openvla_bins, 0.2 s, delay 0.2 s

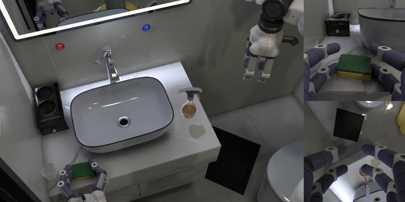R 423 -128 1332, 3 58 82, -21 80 -56, 37, tips 30 -31 234, 29 31 234, -29 31 234, -29 -31 234. L -300 296 1377, -29 -64 72, 95 -26 15, 70, tips 29 48 235, 29 -48 234, -29 -51 235, -29 52 235. Camera 2032, -3 -58 -81

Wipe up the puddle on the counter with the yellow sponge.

128 128 128 128 128 128 47 128 128 128 128 128 128 128 128 128 128 128 128 130 128 121 128 128 128 89 128 128 128 128 128 128 128 130 128 128 128 128
